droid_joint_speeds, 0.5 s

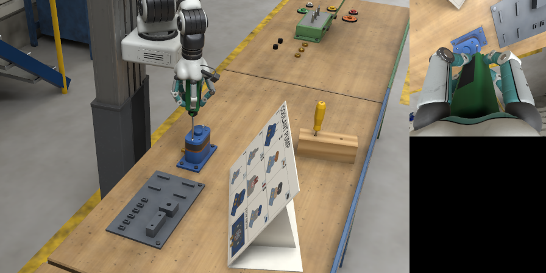R joints 55 9 125 0 46 119, 296 -340 234, 0 0 -100, -99 -11 0, 38, tips 0 -32 145, 27 -9 146, 15 20 145, -14 20 145, -24 -8 145. Torso joints 809. Base. Camera 714 -1675 1020, -23 81 -55, 96 29 3

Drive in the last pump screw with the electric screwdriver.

[0.00, -0.01, -0.02, -0.02, 0.03, -0.37, 0.86, 0.000, 0.000, 0.000, 0.000, 0.000, 0.000, 0.002, 0.000, 0.000, -0.001, 0.002, 0.000, 0.000, 0.000, 0.000, 0.000, 0.000, 0.000, 0.000]
